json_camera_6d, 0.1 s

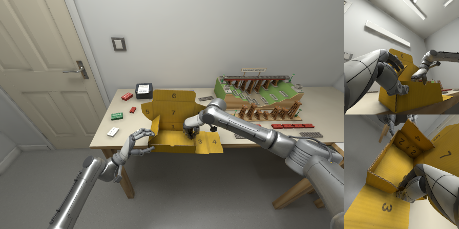R 103 120 791, 8 71 70, -97 -9 20, 0, tips 17 40 134, 23 53 134, 6 54 135, -12 54 131. L -96 127 676, 91 -9 40, 0 97 23, 55, tips 13 -16 134, 25 -86 135, 6 -88 135, -11 -83 131. Base. Camera 1480, 0 -75 -66
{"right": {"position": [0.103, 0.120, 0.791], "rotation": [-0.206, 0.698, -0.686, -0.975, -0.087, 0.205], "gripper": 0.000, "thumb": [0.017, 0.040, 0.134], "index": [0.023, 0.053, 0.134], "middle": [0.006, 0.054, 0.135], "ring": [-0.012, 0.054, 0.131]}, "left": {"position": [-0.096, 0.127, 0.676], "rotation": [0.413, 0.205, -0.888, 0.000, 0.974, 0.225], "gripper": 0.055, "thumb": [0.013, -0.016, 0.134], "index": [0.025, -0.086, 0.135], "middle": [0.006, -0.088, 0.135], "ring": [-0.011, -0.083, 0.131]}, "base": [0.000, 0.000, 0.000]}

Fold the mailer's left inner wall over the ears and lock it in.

{"right": {"position": [0.104, 0.128, 0.796], "rotation": [-0.208, 0.693, -0.691, -0.974, -0.084, 0.209], "gripper": 0.000, "thumb": [0.020, 0.067, 0.123], "index": [0.022, 0.041, 0.129], "middle": [0.006, 0.048, 0.131], "ring": [-0.011, 0.051, 0.129]}, "left": {"position": [-0.093, 0.126, 0.679], "rotation": [0.403, 0.234, -0.885, -0.054, 0.971, 0.233], "gripper": 0.039, "thumb": [0.010, -0.022, 0.133], "index": [0.025, -0.083, 0.135], "middle": [0.006, -0.087, 0.135], "ring": [-0.011, -0.082, 0.131]}, "base": [0.000, 0.000, 0.000]}
